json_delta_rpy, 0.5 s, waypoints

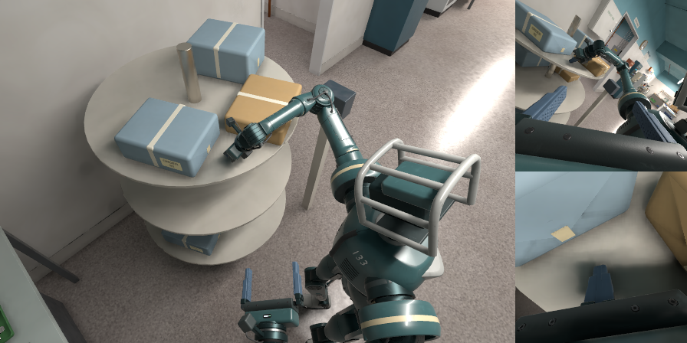R 484 -381 416, 44 -33 -83, -59 -81 0, 0. L 357 106 556, -6 -100 -7, -92 3 40, 110. Camera 398 337 1266, -2 -60 -80, -100 2 0

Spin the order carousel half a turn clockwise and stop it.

{"right": {"position": {"x": 104.9, "y": 43.1, "z": -17.8}, "rotation": {"roll": 3.1, "pitch": 4.0, "yaw": -2.3}}, "left": {"position": {"x": 2.5, "y": 0.5, "z": -0.6}, "rotation": {"roll": 0.0, "pitch": 0.1, "yaw": 0.0}}}
